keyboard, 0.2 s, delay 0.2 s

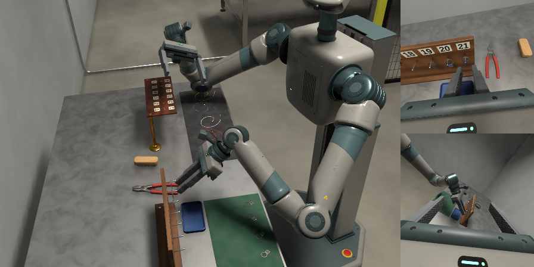R -90 705 1274, 18 21 -96, -89 -38 -25, 128. L -118 957 979, -73 67 -10, -14 0 99, 28. Camera 1067, -3 60 80, 100 5 0

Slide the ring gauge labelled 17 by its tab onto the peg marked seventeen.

L> a3
